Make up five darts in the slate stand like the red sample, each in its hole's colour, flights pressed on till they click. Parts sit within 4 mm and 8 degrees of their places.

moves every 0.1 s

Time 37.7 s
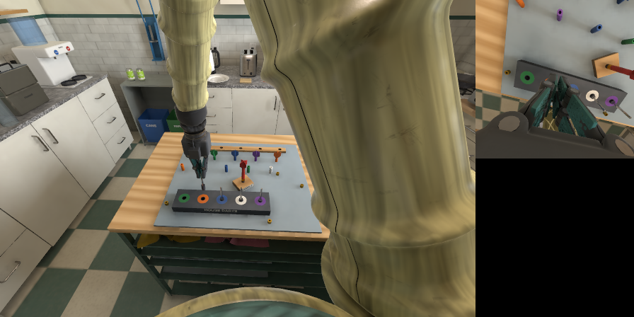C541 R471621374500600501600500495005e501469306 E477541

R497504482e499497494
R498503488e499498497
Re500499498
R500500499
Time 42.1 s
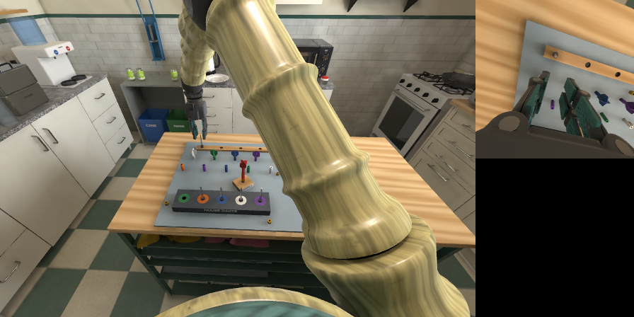C541 R460624441501600499600499495030e497503347 E477541

R494505536
R495504527
R497502518
R498501510
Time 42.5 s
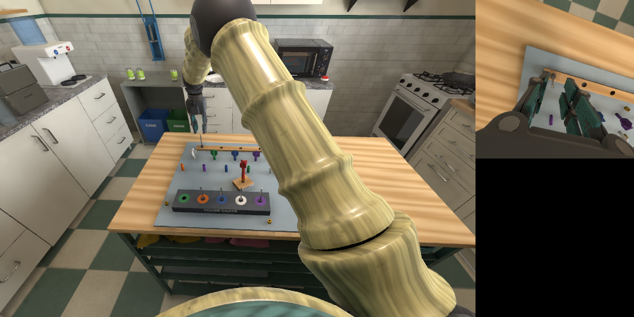C541 R457626454500600499600500495030e497514355 E477541

R499501504
hold
hold
hold
hold
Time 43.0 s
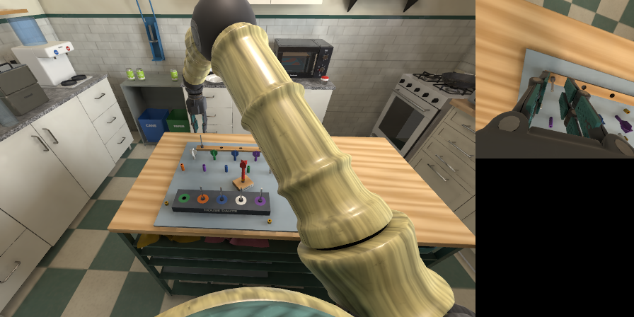C541 R457626455500600500600500495030e497515356 E477541

R500506500500500500489
R499512500
R499517499
R500518499
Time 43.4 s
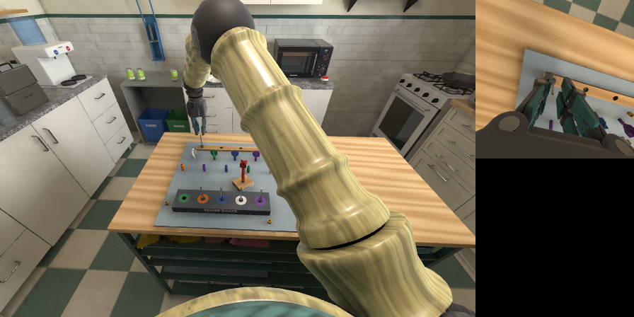C541 R457630455500600500600500495019e496517357 E477541

R500514499
R500507500
R500503500
hold
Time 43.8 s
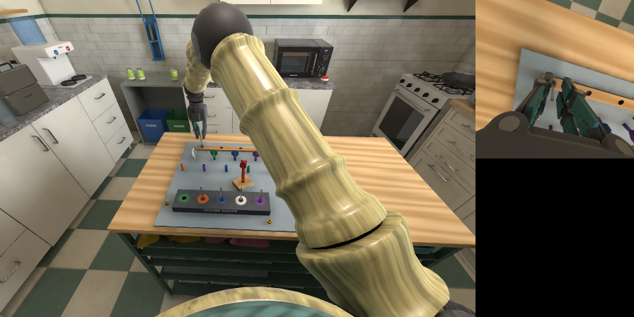C541 R457635455500600500600500495019e496519358 E477541

hold
R500499500500499500481
hold
hold
